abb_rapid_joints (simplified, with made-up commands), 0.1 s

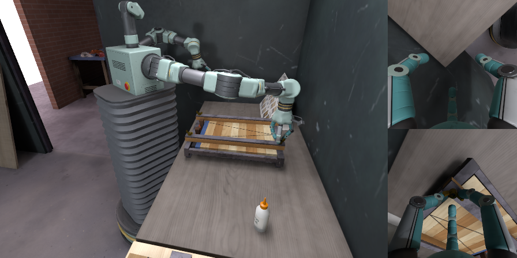R joints 70 86 -82 68 -115 94 -5, 347 -695 131, 0 0 -100, -75 66 0, 27, tips 0 -19 147, 22 10 148, -18 10 147. L joints 107 19 -109 97 -110 80 -108, 547 33 240, 23 -8 -97, -93 -31 -20, 100, tips 0 58 147, 51 -29 146, -50 -29 147. Torso joints 431. Base. Camera -518 -1083 663, 58 66 -48, 74 -67 -3
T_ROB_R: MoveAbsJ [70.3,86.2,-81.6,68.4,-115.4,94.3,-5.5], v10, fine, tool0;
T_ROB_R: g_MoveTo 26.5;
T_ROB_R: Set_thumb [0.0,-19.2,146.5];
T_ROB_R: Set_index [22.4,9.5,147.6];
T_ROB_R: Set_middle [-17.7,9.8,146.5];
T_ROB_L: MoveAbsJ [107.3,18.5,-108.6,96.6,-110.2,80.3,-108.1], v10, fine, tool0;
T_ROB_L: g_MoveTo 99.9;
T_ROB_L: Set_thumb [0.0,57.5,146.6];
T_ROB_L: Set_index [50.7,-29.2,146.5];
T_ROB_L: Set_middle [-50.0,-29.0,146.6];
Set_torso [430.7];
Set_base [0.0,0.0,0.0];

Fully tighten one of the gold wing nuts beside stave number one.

T_ROB_R: MoveAbsJ [69.5,85.9,-80.6,67.3,-115.5,94.7,10.7], v50, fine, tool0;
T_ROB_R: g_MoveTo 12.3;
T_ROB_R: Set_thumb [0.0,-20.4,146.3];
T_ROB_R: Set_index [9.7,10.2,144.0];
T_ROB_R: Set_middle [-16.9,10.2,146.8];
T_ROB_L: MoveAbsJ [107.4,18.5,-108.6,96.8,-110.3,80.3,-107.9], v10, fine, tool0;
T_ROB_L: g_MoveTo 100.1;
T_ROB_L: Set_thumb [0.0,57.7,146.2];
T_ROB_L: Set_index [50.9,-29.1,146.2];
T_ROB_L: Set_middle [-50.6,-29.1,146.5];
Set_base [0.0,-0.1,0.0];
